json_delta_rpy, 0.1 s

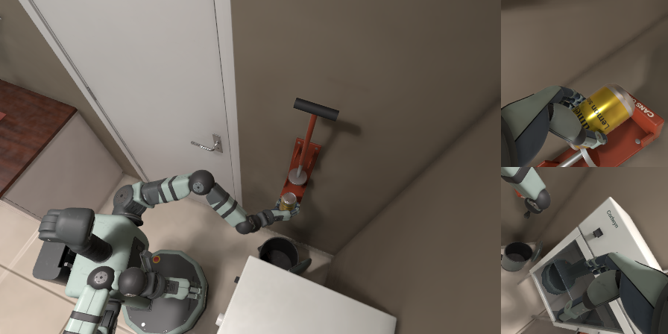R 336 -91 1250, 0 0 -100, 100 0 0, 81, tips 13 -10 103, 18 89 104, 3 90 105, -11 90 102. L 682 295 1035, 32 88 -34, -94 34 -1, 62, tips 13 -2 105, 18 -76 105, 3 -77 105, -11 -76 102. Camera 549 -208 2261, -3 48 -88, 100 6 0

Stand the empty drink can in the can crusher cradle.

{"left": {"position": {"x": 2.6, "y": 8.6, "z": -0.8}, "grip": 0.58}}
